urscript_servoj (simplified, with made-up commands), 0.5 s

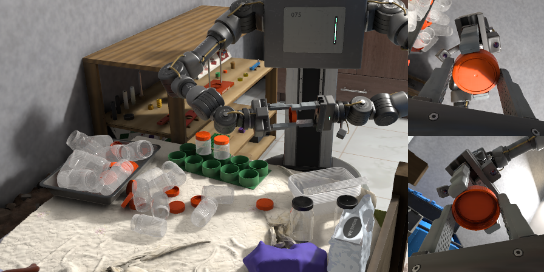R joints 58 38 -70 90 -33 50 89, 498 -57 267, -26 97 0, -73 -20 65, 54. L joints 64 34 -99 112 15 -1 167, 495 -47 268, 26 -97 0, 26 7 96, 55. Torso joints 498. Base. Camera 1983 2 923, -88 -20 -44, -20 98 -5
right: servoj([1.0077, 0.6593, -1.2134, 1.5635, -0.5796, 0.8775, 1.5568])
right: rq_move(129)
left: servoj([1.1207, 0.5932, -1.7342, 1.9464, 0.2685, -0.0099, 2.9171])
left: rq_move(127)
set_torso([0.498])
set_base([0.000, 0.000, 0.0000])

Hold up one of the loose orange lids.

right: servoj([1.0058, 0.6601, -1.2125, 1.5668, -0.5790, 0.8751, 1.5574])
right: rq_move(88)
left: rq_move(150)
set_base([0.000, 0.000, -0.0002])
